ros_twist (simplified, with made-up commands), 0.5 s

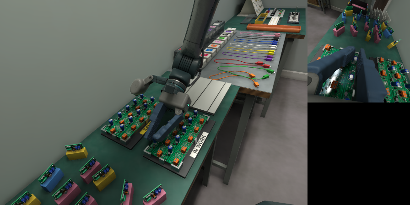R 542 285 54, -7 84 -53, 100 9 1, 11. Base. Camera 285 518 424, 57 -57 -59, -75 -65 -9

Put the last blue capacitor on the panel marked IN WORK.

twist: {linear: {x: -0.001, y: 0.005, z: -0.016}, angular: {x: 0.00, y: 0.00, z: -0.11}}
gripper: {position: 0.000}
cmd_vel: {linear: {x: 0.000, y: 0.000}, angular: {z: 0.000}}
